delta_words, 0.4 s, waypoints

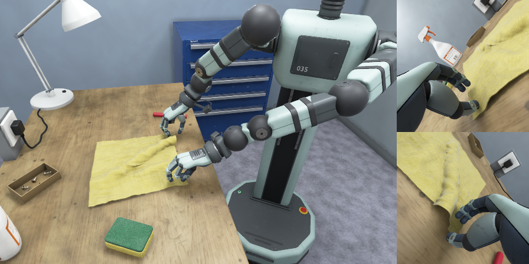R -75 546 729, -2 100 -1, -96 -2 -29, 27, tips 13 20 104, 20 59 105, 5 59 105, -8 34 55. L -48 547 512, -41 90 -13, 86 43 27, 26, tips 12 -20 104, 20 -59 105, 5 -59 105, -9 -34 56. Camera 1472, 1 60 80, 100 -2 0

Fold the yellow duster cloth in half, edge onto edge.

R right 1 down 7 tipaway 0 close 1t500500500i500500500m500501500r500500500 L down 7 near 1 tipaway 0 open 1t500501501i500500500m500500500r500499500
